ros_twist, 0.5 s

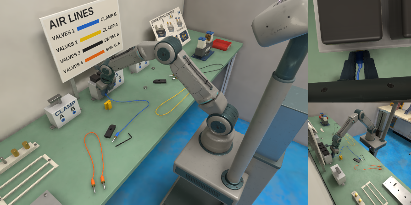R 734 85 44, 36 0 -93, 0 -100 0, 12. Base. Camera -60 691 810, 43 -61 -66, -82 -58 0

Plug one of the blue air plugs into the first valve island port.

twist: {linear: {x: 0.000, y: 0.000, z: 0.000}, angular: {x: 0.00, y: 0.00, z: 0.00}}
gripper: {position: 0.000}
cmd_vel: {linear: {x: 0.000, y: 0.000}, angular: {z: 0.000}}
